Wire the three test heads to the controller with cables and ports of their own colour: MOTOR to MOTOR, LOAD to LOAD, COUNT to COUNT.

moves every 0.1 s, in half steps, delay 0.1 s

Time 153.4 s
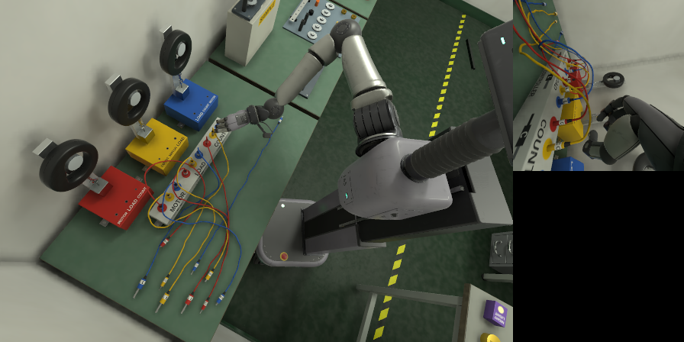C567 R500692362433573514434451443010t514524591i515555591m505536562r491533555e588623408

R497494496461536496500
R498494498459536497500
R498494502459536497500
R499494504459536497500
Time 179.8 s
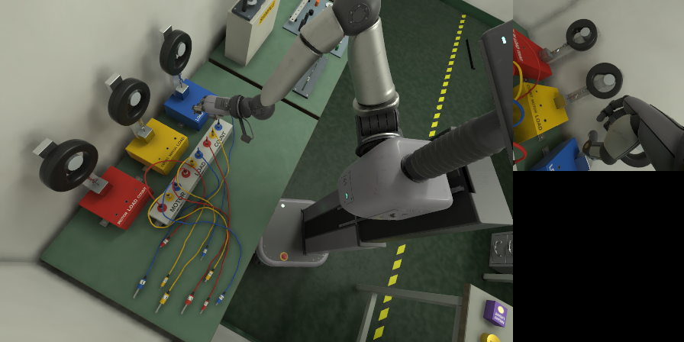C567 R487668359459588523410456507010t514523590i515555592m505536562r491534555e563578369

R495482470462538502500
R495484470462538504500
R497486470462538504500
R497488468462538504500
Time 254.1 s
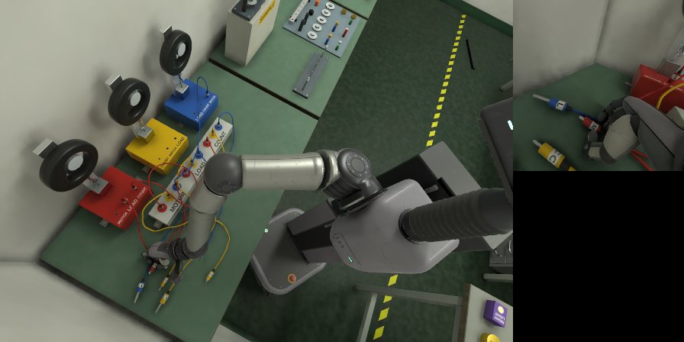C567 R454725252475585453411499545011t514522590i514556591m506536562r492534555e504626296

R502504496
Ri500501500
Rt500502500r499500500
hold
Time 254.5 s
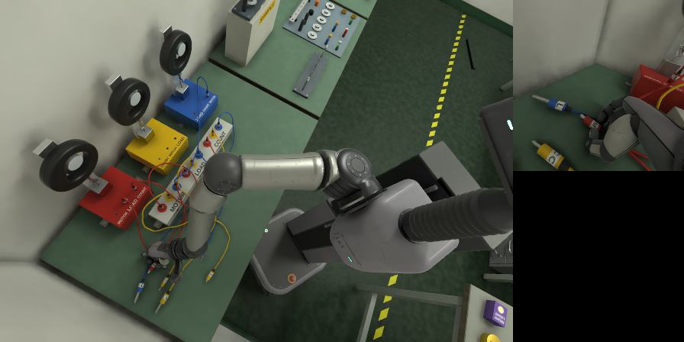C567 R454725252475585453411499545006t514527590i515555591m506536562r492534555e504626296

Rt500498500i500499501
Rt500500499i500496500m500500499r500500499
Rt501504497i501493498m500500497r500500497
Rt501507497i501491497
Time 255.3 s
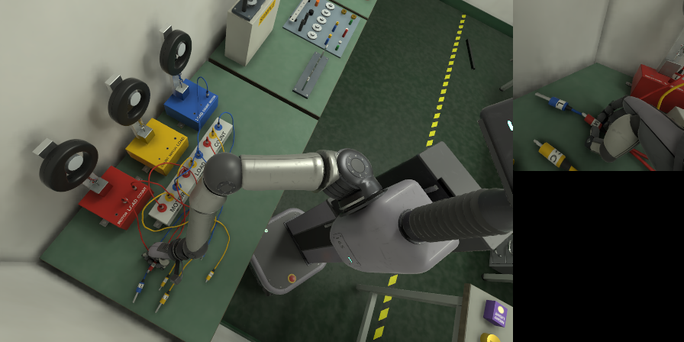C567 R454725252476585453411499545003t515529590i515553590m506536562r491534555e504626296

Rt501507497i502492497
R504498496i501493498m500500497r500500498
R504480496r500500498
R502458496502498500500t501506498i501493498m500500497r500500498
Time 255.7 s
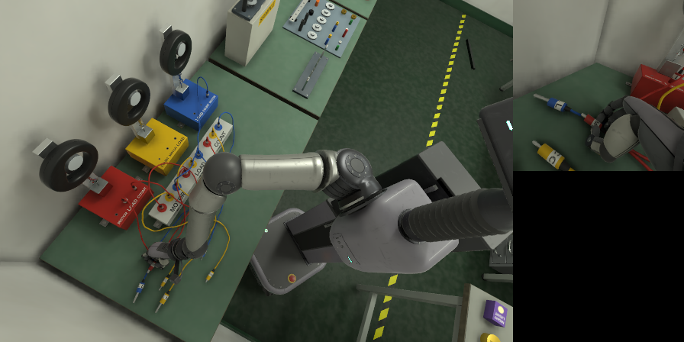C567 R454725252476585453411499545000t515531589i515550590m506536558r491534552e504626296

R496426504510496500500t501507497r500500498
R492404510522494498500i502492497m500500497r500500498
R490392518534492496500t501508496i501492496r500501498
R488390520542488497500
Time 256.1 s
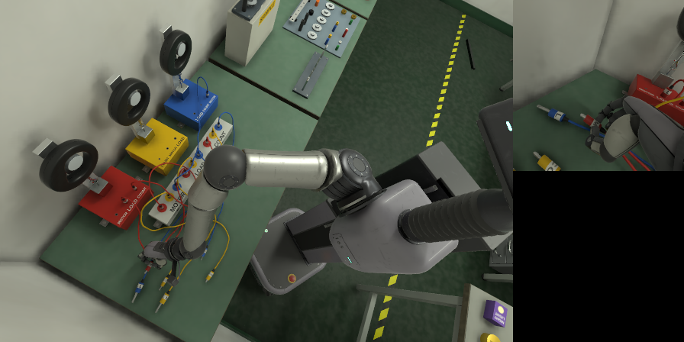C567 R453715253477588458410497543000t515530590i516550591m506536555r491534550e505618297

R490398524546488497500m500501498r500501498
R490412526548488497500
R494426528550488497500e545428443
R496436528552486497500e543442442
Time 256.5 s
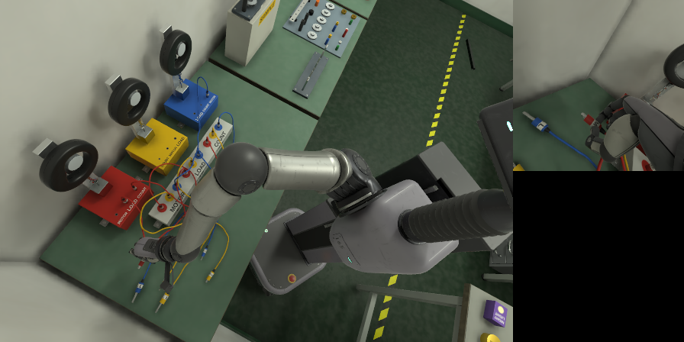C567 R452700257482596478407490535000t515530590i515549591m506537553r491535548e511601290

R498442526552486497500r500501499
R500448526552486497500
R500452524550486497500
R500454526550486497500
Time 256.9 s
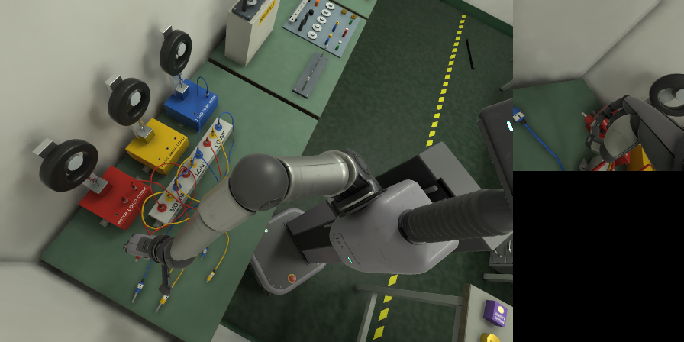C567 R451692262484599504404484524001t515530590i515549591m506537553r491536547e517593282

R500456526550486497500
R498458526552486497500
R496458526552486497500
R494460526552486497500
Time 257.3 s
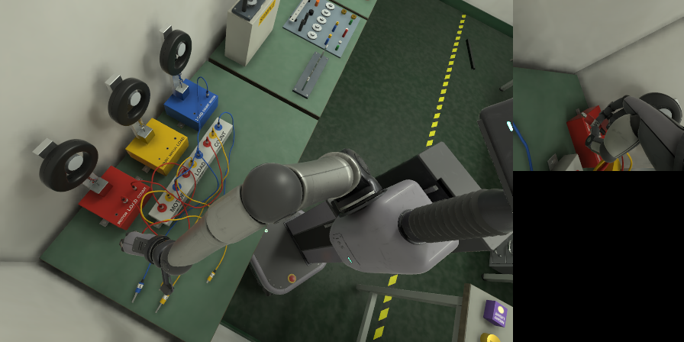C567 R451685267484595528403480512001t515530590i515549591m506537553r491536547e521590276

R490462530552486495500
R486464530552486495500
R478466532550486495500
R470468532550486495500
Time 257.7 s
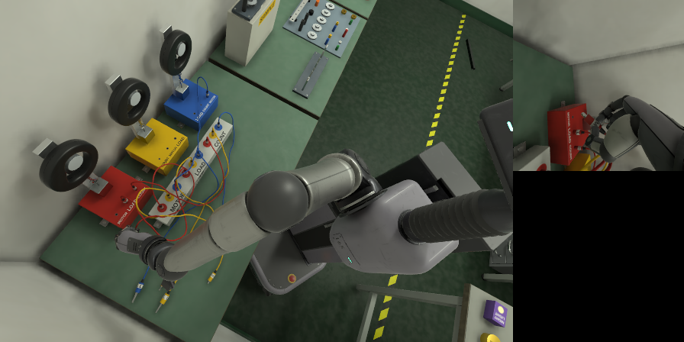C567 R449679272484584552402481499001t515530590i515549591m506537553r491536547e523589273

R454470533550488493500
R440474537550488493500
R422480541550488491500
R409484547550490491500
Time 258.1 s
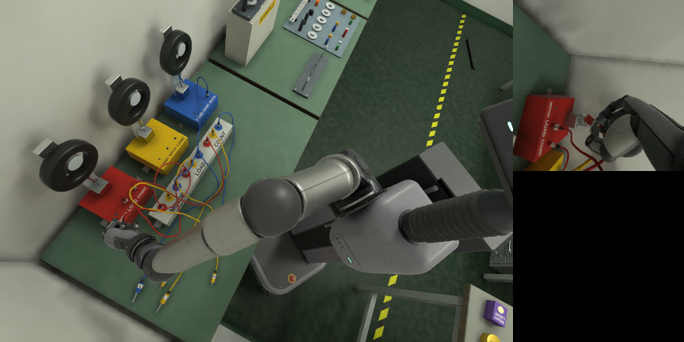C567 R441675278482568571402487488001t515530590i515549591m506537553r491536547e521593272

R413488549546490491500
R427492551540490492500
R449496545530492494500
R468496536522494498500
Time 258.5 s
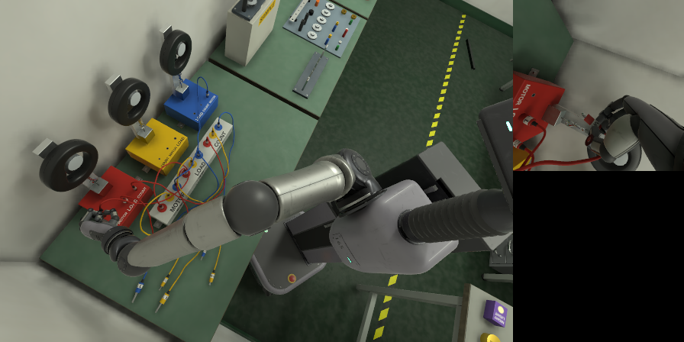C567 R428673286482551584402496481001t515530590i515549591m506537553r491536547e515602273

hold
hold
R500498502502498500500
hold
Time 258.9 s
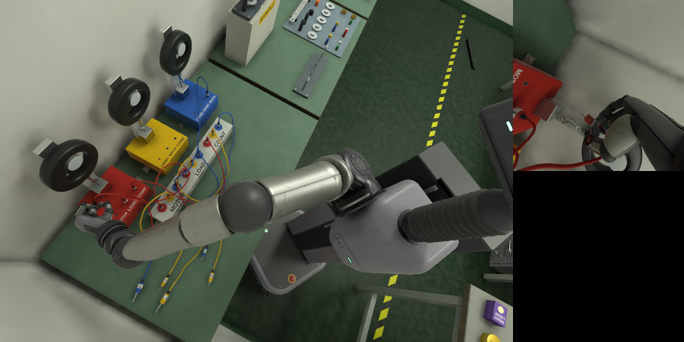C567 R425673290480544587402498479001t515530590i515549591m506537553r491536547e513606274

hold
hold
hold
hold
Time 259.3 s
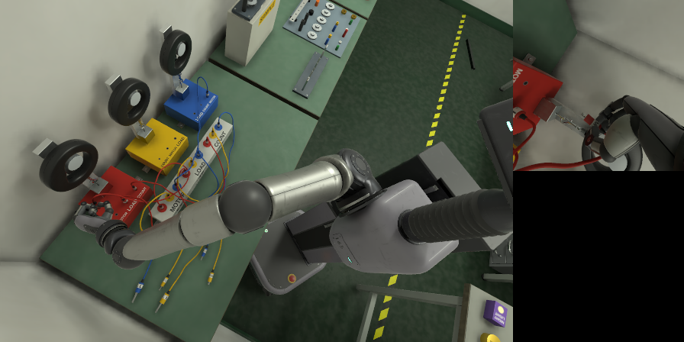C567 R425673290480544587402498479001t515530590i515549591m506537553r491536547e513606274

hold
R504496498
hold
hold
hold
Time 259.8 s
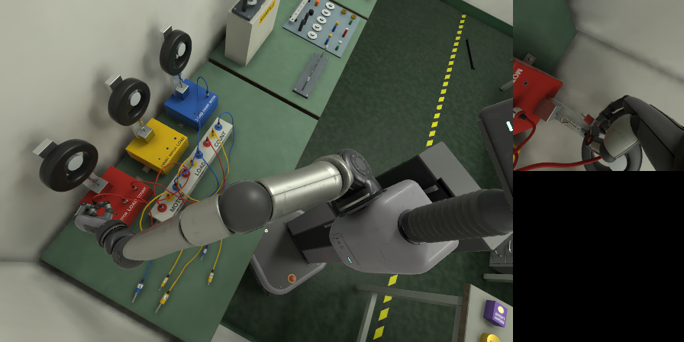C567 R425673290480544587402498478001t515530590i515549591m506537553r491536547e513606274

R502518498504500498500
R504542498510500498500
R504566498514500496500
R504580498516500496500
R504586498516500494500
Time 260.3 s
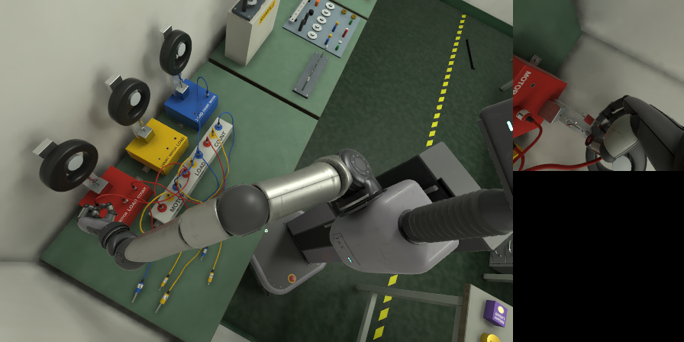C567 R425677290480541589402500479001t515530590i515549591m506537553r491536547e512610273

R504586498516500494500
R506580500514498496500
R504568500
R504554500
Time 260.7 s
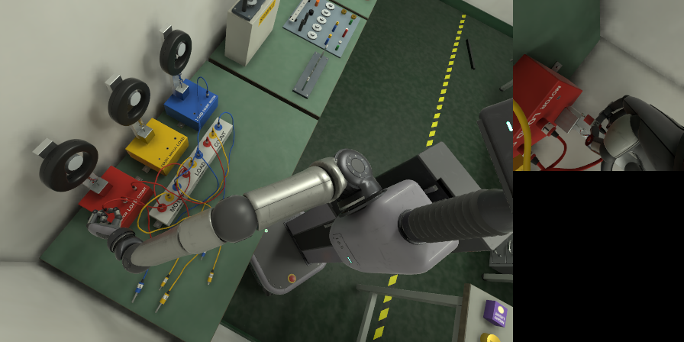C567 R425691290482534592402504479001t515530590i515549591m506537553r491536547e510624272

R504540500502500500500
R504526500
hold
hold
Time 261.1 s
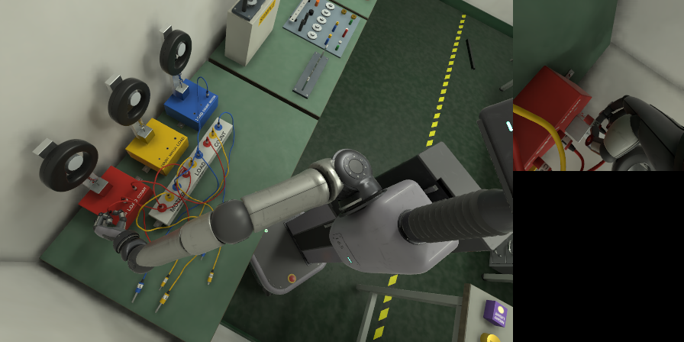C567 R425698290481532593402505479001t515530590i515549591m506537553r491536547e510632272

hold
hold
hold
hold
R502502500
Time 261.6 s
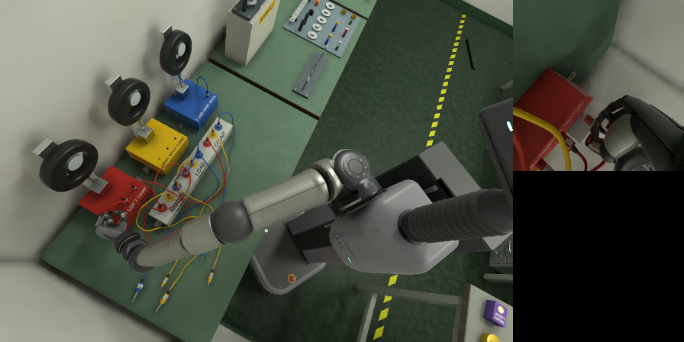C567 R425699290481532593402505479001t515530590i515549591m506537553r491536547e510633272

R502506500500500502500
R502510500
R504512498
R504512498
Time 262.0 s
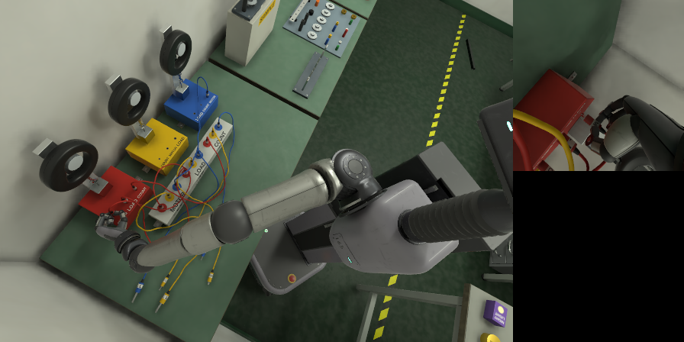C567 R425700290481532593402505479001t515530590i515549591m506537553r491536547e510634273

R504512498
hold
R504506500
hold
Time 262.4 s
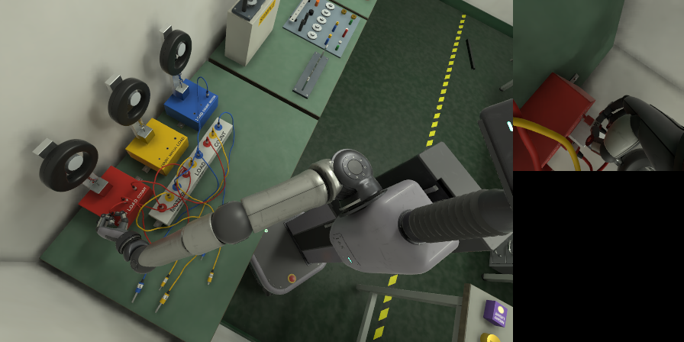C567 R425702290481532593402504479001t515530590i515550591m506537553r491536547e510636273

hold
hold
hold
R506508502t502514493i503486492m500500501r500500501
R508514504t504521486i505480485
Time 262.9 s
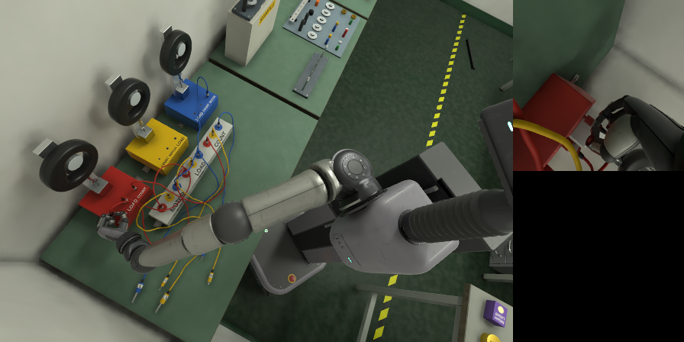C567 R425702290481532593402504479000t514531590i515550591m506537553r491536547e510636273

R510520504t504522485i505479484
R510526504t504522484i505478483
R512528504m500500499r500500499
R512528504
